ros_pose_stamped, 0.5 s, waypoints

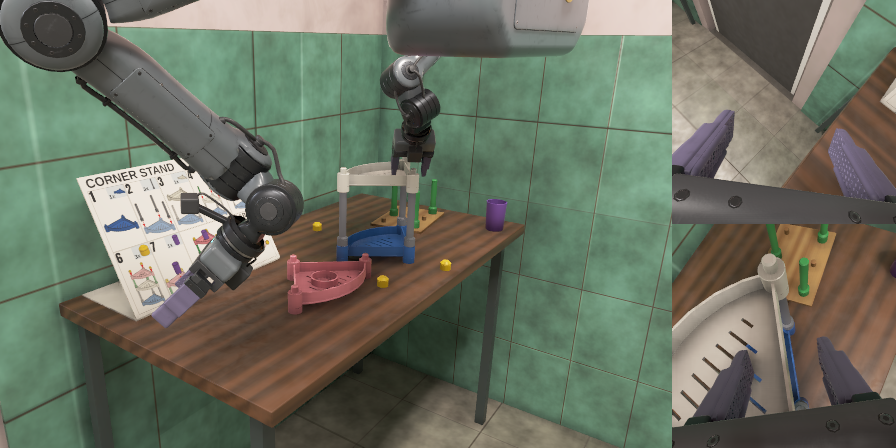R 368 -387 942, 40 -46 -79, -76 -65 0, 64. L 275 364 882, 56 45 -70, 62 -78 0, 94. Base. Camera -386 782 1245, 62 -72 -31, -76 -65 1
right_pose: {position: {x: 0.3684, y: -0.3870, z: 0.9416}, orientation: {x: 0.860, y: -0.396, z: 0.293, w: 0.133}}
right_gripper: {position: 0.0639}
left_pose: {position: {x: 0.2754, y: 0.3635, z: 0.8824}, orientation: {x: -0.870, y: -0.304, z: -0.368, w: 0.128}}
left_gripper: {position: 0.0940}
base: {forward: 0.0000, left: 0.0000, turn_left: 0.000}

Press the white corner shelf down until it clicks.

right_pose: {position: {x: 0.3772, y: -0.3715, z: 0.9297}, orientation: {x: 0.861, y: -0.395, z: 0.291, w: 0.136}}
left_pose: {position: {x: 0.2756, y: 0.3634, z: 0.8825}, orientation: {x: -0.870, y: -0.304, z: -0.368, w: 0.128}}
base: {forward: 0.0001, left: 0.0000, turn_left: 0.000}
